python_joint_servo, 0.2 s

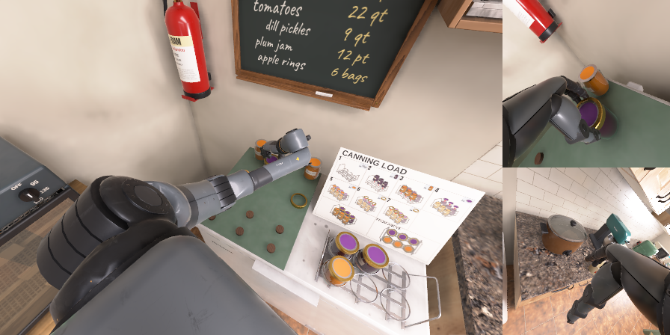R joints 75 134 -76 115 -90 57 -140, 428 -500 443, 2 -1 -100, 82 -57 2, 96, tips 17 -13 122, 29 106 123, 6 107 125, -18 107 121. L joints 33 22 -23 60 -5 -91 99, 637 370 109, 0 1 -100, -15 -99 -1, 64, tips 17 -6 123, 27 -87 125, 6 -88 124, -14 -43 56. Torso joints 838. Base. Camera 108 50 741, 51 43 -75, 65 -76 0
right.servo_j([1.310, 2.343, -1.329, 2.005, -1.574, 0.994, -2.437])
right.gripper.move(0.096)
right.move_thumb(0.017, -0.013, 0.122)
right.move_index(0.029, 0.106, 0.123)
right.move_middle(0.006, 0.107, 0.125)
right.move_ring(-0.018, 0.107, 0.121)
left.servo_j([0.571, 0.380, -0.397, 1.053, -0.090, -1.580, 1.733])
left.gripper.move(0.064)
left.move_thumb(0.017, -0.006, 0.123)
left.move_index(0.027, -0.087, 0.125)
left.move_middle(0.006, -0.088, 0.124)
left.move_ring(-0.014, -0.043, 0.056)
torso.move(0.838)
base.move(0.000, 0.000, 0.000)

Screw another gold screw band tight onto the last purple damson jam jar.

right.servo_j([1.309, 2.335, -1.324, 2.002, -1.578, 1.001, -2.431])
left.servo_j([0.446, 0.471, -0.427, 1.231, -0.043, -1.398, 1.455])
left.gripper.move(0.050)
left.move_thumb(0.019, -0.041, 0.118)
left.move_index(0.026, -0.071, 0.124)
left.move_middle(0.006, -0.069, 0.121)
